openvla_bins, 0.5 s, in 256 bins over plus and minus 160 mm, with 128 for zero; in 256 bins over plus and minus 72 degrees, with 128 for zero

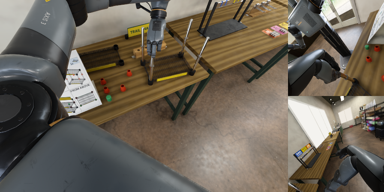R 500 8 268, -25 -40 88, 95 -26 16, 96, tips 17 -13 122, 29 106 123, 6 107 125, -18 107 121. L 36 -205 606, 1 51 86, 11 -86 51, 3, tips 18 -37 123, 24 -53 124, 6 -60 125, -14 -42 57. Base. Camera 642, 0 -53 -85

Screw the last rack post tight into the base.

128 128 128 128 128 128 255 128 128 128 128 128 128 128 128 128 128 128 128 129 127 128 128 157 177 22 127 150 137 129 118 132 128 112 134 128 128 128 128 128 128
